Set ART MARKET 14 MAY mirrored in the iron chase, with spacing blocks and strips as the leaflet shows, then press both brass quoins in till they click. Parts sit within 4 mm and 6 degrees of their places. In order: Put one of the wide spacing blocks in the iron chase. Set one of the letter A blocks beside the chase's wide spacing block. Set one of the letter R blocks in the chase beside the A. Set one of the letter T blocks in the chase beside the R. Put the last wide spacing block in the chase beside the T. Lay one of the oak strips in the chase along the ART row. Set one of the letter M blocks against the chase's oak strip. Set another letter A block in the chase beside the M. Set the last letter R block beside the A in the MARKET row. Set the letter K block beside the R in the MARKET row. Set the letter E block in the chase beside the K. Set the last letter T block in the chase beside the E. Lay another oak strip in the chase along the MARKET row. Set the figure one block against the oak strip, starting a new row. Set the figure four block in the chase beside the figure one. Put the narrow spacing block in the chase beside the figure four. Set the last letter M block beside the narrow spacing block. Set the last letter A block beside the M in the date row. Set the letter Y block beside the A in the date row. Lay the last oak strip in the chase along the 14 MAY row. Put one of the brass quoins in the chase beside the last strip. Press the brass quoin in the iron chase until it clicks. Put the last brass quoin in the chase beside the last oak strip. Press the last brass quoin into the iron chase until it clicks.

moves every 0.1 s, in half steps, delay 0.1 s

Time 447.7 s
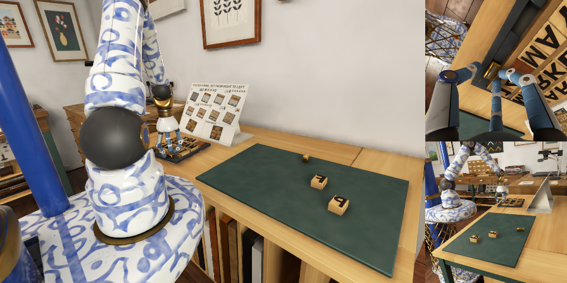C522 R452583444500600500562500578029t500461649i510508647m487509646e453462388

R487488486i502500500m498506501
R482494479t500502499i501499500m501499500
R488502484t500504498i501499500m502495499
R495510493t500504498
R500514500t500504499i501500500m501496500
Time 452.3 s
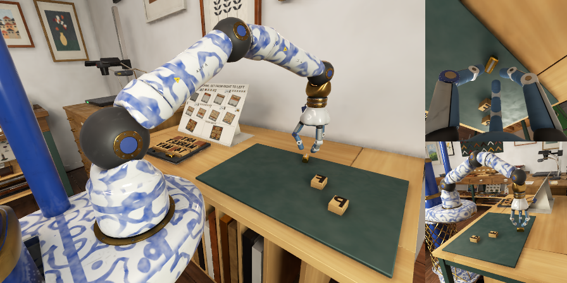C522 R583577412500600500584500445026t500468647i513508647m486508645e511489383

hold
R498512499
R496524500
R497530501
R500528500
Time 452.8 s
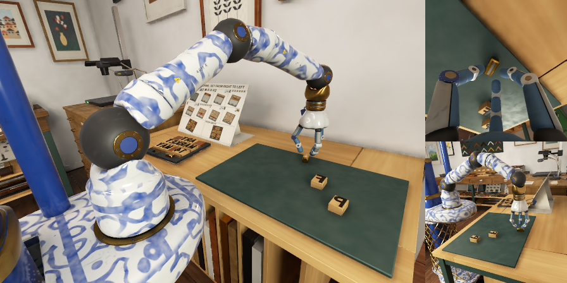C522 R582580412500600500584500445026t500468647i513508647m486508645e511489384

R500522500
R498514499
hold
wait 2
Rt500503501i497498500m503499500
hold
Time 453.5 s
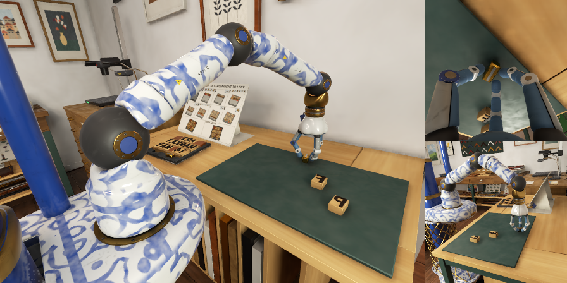C522 R582585412500600500584500445026t500468647i513508647m486508645e512491384

Rt500504501m503499500
Rt500504501i497498500m502498500
Rt500504501m502498500
Rt500504500m502498500
Rt500504500i498499499m503499500
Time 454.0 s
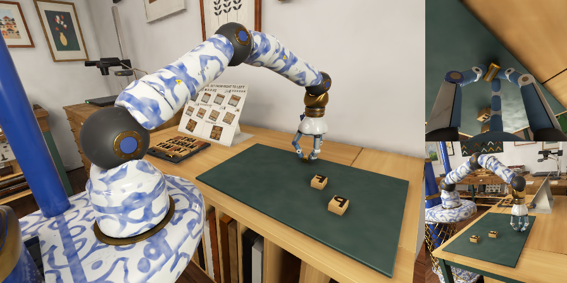C522 R582585412500600500584500445017t500473649i510506647m490506646e512491384

Rt500504500i497498498
Ri496497497m502498500
Rt500504500m502497500
Ri497496498
Ri498495499m501496500
R500498500
R500486500
R500470500
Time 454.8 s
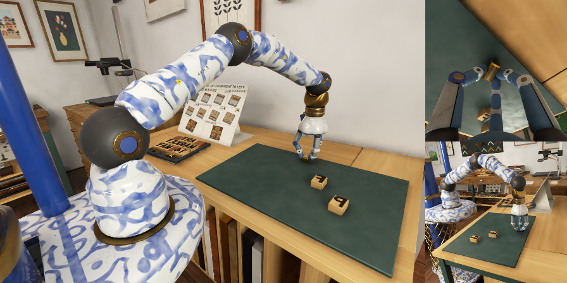C522 R582584412500600500584500445014t500473650i508504646m492505647e512491384

R496458503
R491456504500498500500
R478464506500494500500
R462474511502488501500
R435480521501482503500
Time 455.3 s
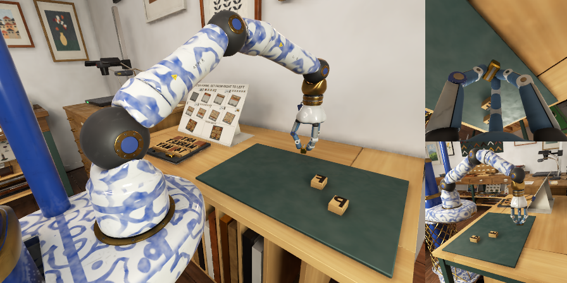C522 R578574413500600500585500448014t500473651i507504646m492504647e508486383

R414484527499476502500
R394488534500470500500
R385490537502468501500
R383490538501468503500
R381492537501468503500
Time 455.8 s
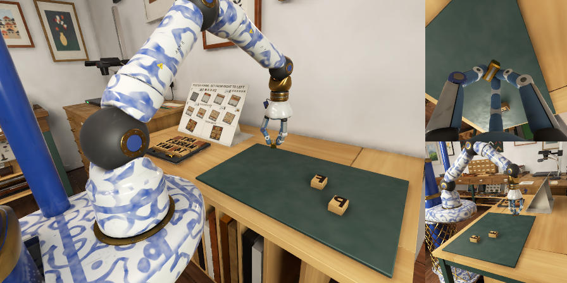C522 R552571422500600502596501472014t500473651i507504646m492504647e493471383

R380494538501466503500
R383496538499466502500
R380496538501466503500
R380498538501466503500
R383498538501468503500
